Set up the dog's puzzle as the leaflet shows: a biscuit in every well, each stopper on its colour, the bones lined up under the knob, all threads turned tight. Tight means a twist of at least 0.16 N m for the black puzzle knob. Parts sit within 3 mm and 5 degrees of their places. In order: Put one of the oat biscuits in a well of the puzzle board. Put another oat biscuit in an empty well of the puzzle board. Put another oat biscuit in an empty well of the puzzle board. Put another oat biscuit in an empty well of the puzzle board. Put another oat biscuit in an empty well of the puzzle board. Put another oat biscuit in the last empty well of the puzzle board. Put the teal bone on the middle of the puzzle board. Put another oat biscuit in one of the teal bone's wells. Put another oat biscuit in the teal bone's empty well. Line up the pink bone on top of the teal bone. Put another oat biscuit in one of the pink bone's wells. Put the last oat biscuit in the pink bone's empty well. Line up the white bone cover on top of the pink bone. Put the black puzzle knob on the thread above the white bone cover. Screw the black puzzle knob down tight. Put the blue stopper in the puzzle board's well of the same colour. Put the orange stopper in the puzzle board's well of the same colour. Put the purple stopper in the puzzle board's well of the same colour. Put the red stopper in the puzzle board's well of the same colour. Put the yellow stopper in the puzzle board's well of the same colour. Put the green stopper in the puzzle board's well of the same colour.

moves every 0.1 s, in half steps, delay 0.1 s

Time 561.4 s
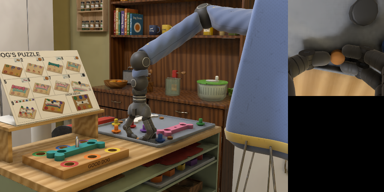C509 R496613642500600500587500450016t500479658i515517660m485517660e575468690

Rt500499500i500501500m500501500
Rt500501499i500500499m500500499
Rt500504498i500499499m500499499
Rt500504498
Rt500504499i500497500m500497500
hold
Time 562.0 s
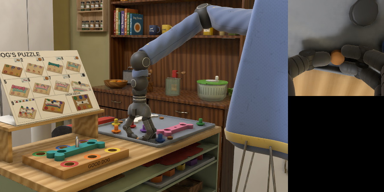C509 R496613642500600500587500450015t500480657i515517659m485517659e575468690

Ri500497499
Rt500503499i500496499m500497499
Rm500496499
Rt500504499
hold
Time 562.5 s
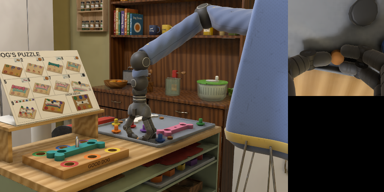C509 R496613642500600500587500450013t500481658i515516659m485516659e575468690

hold
R497476494e500484497
R490454484
R469448458
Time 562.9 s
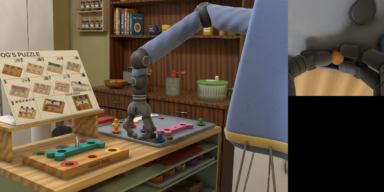C509 R495609641500600500587500450012t500482658i515516660m485516660e574465689

R447458434
R432466418e425486454
R432470415
R433468417
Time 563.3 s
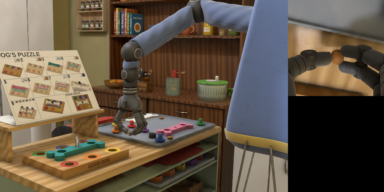C509 R482601626500600500587500450012t500482658i515516660m485516660e560461680

R435470418
R433470417e429490441
R433470417
R432468416
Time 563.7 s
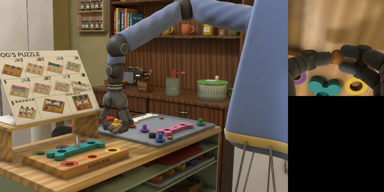C509 R466594606500600500587500450012t500482658i515516660m485516660e545459667

R432470416
R433472417
R435470418e439494428
R433470417e440492424
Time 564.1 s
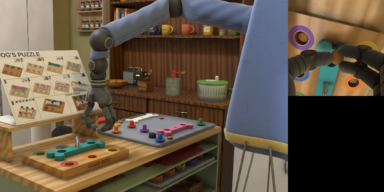C509 R451588589500600500587500450012t500482658i515516660m485516660e531458652

R432470416e443494421
R433476417
R433484417i500496498m500496498
R437498421
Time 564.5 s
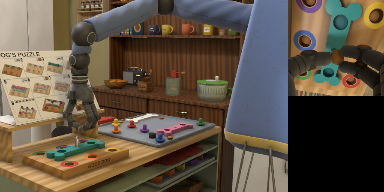C509 R436584571501600500587499450011t500482658i515516659m485516660e519457634

R446516430
R457536446
R470550462
R484550479
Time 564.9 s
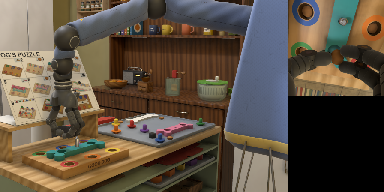C509 R428591561501600500587499450011t500482658i515516659m485515660e510464621

R496542490
R500522497
hold
hold
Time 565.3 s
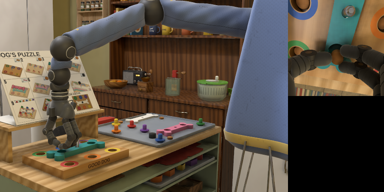C509 R427597560500600500587500450011t500482658i515516659m485515660e509469620

hold
R500508500
R500518500
R501514499
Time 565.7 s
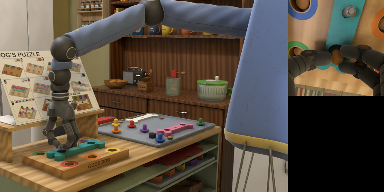C509 R427599561500600500587500450011t500482658i515516659m485515660e508470620

hold
hold
hold
hold
